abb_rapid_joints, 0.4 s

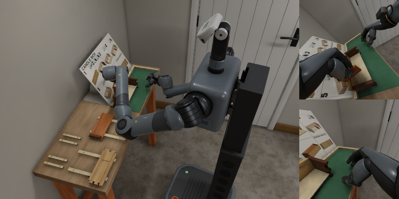R joints -5 34 -36 115 -33 -80 137, 515 -257 48, 66 10 -74, 23 -97 8, 44, tips 17 17 124, 26 77 124, 6 77 124, -13 40 66. L joints 54 27 -49 90 68 -65 -13, 594 -66 136, 1 -3 -100, -30 95 -3, 2, tips 17 -37 124, 24 -56 125, 6 -55 125, -13 -42 57. Torso joints 721. Base. Camera -101 900 1162, 33 -64 -70, -90 -44 -3
T_ROB_R: MoveAbsJ [-5.5,34.5,-36.5,115.5,-32.9,-79.9,137.1], vmax, fine, tool0;
T_ROB_R: g_MoveTo 44.2;
T_ROB_R: Set_thumb [16.9,16.5,123.8];
T_ROB_R: Set_index [26.3,77.0,124.3];
T_ROB_R: Set_middle [5.6,77.4,124.5];
T_ROB_R: Set_ring [-13.1,40.1,66.1];
T_ROB_L: MoveAbsJ [54.5,27.4,-48.8,90.1,68.4,-64.9,-13.5], vmax, fine, tool0;
T_ROB_L: g_MoveTo 1.9;
T_ROB_L: Set_thumb [16.8,-37.3,123.8];
T_ROB_L: Set_index [24.3,-55.9,124.8];
T_ROB_L: Set_middle [5.6,-55.4,125.3];
T_ROB_L: Set_ring [-13.5,-42.3,57.4];
Set_torso [721.2];
Set_base [0.0,0.0,0.0];

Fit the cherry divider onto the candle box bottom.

T_ROB_R: MoveAbsJ [-5.4,34.4,-36.5,115.4,-32.9,-79.9,137.1], vmax, fine, tool0;
T_ROB_R: g_MoveTo 44.0;
T_ROB_R: Set_thumb [16.8,16.8,123.8];
T_ROB_R: Set_index [26.2,77.1,124.2];
T_ROB_R: Set_middle [5.6,77.5,124.4];
T_ROB_R: Set_ring [-13.2,40.0,66.2];
T_ROB_L: MoveAbsJ [61.2,13.7,-52.4,73.0,73.1,-62.8,-26.1], vmax, fine, tool0;
T_ROB_L: g_MoveTo 0.0;
T_ROB_L: Set_thumb [17.6,-45.0,121.6];
T_ROB_L: Set_index [24.4,-51.7,123.7];
T_ROB_L: Set_middle [5.6,-52.1,123.6];
T_ROB_L: Set_ring [-13.4,-42.3,57.3];
